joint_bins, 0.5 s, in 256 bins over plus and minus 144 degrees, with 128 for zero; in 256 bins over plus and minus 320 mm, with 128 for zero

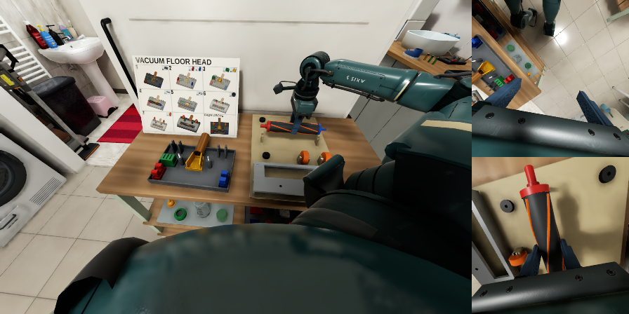R joints 114 91 -115 104 -91 88 -37, 364 -491 934, 1 0 -100, 77 -64 1, 38. L joints 140 48 -109 110 -53 98 -121, 364 203 1162, 0 0 -100, 0 100 0, 110. Torso joints 375. Base. Head -34 49. Camera 94 -44 1301, 55 -37 -75, -57 -82 0

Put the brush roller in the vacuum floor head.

126 122 131 143 130 128 148 66 128 128 128 128 128 128 128 255 128 128 128 128 128 128
